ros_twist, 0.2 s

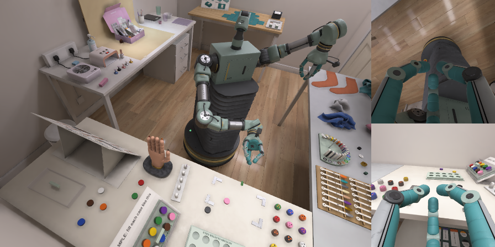R 675 -186 114, 83 -56 3, -49 -74 -46, 14, tips 0 -15 147, 13 7 147, -13 8 147. L 374 252 322, -1 0 -100, 76 -65 0, 13, tips 0 15 147, 12 -7 147, -13 -7 147. Base. Camera 1017 -647 844, -64 23 -73, 28 96 6

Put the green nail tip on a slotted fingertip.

right_twist: {linear: {x: -0.039, y: 0.057, z: -0.192}, angular: {x: 0.45, y: 0.52, z: -0.06}}
right_gripper: {position: 0.014}
right_thumb: {thumb_x: 0.000, thumb_y: 0.000, thumb_z: 0.000}
right_index: {index_x: 0.000, index_y: 0.000, index_z: 0.000}
right_middle: {middle_x: 0.000, middle_y: 0.000, middle_z: 0.000}
left_twist: {linear: {x: 0.000, y: 0.000, z: 0.000}, angular: {x: 0.00, y: 0.00, z: 0.00}}
left_gripper: {position: 0.014}
left_thumb: {thumb_x: 0.000, thumb_y: 0.000, thumb_z: 0.000}
left_index: {index_x: 0.000, index_y: 0.000, index_z: 0.000}
left_middle: {middle_x: 0.000, middle_y: 0.000, middle_z: 0.000}
cmd_vel: {linear: {x: 0.000, y: 0.000}, angular: {z: 0.00}}
